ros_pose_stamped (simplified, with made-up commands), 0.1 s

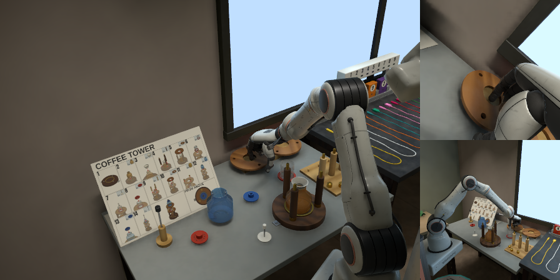R 646 -388 39, 14 -3 -99, 98 -17 14, 48, tips 22 18 177, 21 114 178, 9 62 106, -14 57 94, -30 55 85. Base. Camera -84 663 935, 59 -62 -52, -75 -66 -7
pose: {position: {x: 0.6456, y: -0.3877, z: 0.0391}, orientation: {x: 0.764, y: 0.641, z: 0.044, w: 0.054}}
gripper: {position: 0.0483}
thumb: {thumb_x: 0.0216, thumb_y: 0.0184, thumb_z: 0.1769}
index: {index_x: 0.0214, index_y: 0.1139, index_z: 0.1782}
middle: {middle_x: 0.0090, middle_y: 0.0620, middle_z: 0.1058}
ring: {ring_x: -0.0139, ring_y: 0.0570, ring_z: 0.0936}
little: {little_x: -0.0301, little_y: 0.0552, little_z: 0.0848}
base: {forward: 0.0000, left: 0.0000, turn_left: 0.000}

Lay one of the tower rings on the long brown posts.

pose: {position: {x: 0.6455, y: -0.3876, z: 0.0390}, orientation: {x: 0.764, y: 0.641, z: 0.043, w: 0.054}}
gripper: {position: 0.0446}
thumb: {thumb_x: 0.0216, thumb_y: 0.0224, thumb_z: 0.1769}
index: {index_x: 0.0214, index_y: 0.1109, index_z: 0.1782}
middle: {middle_x: 0.0090, middle_y: 0.0620, middle_z: 0.1059}
ring: {ring_x: -0.0141, ring_y: 0.0578, ring_z: 0.0929}
little: {little_x: -0.0297, little_y: 0.0551, little_z: 0.0850}
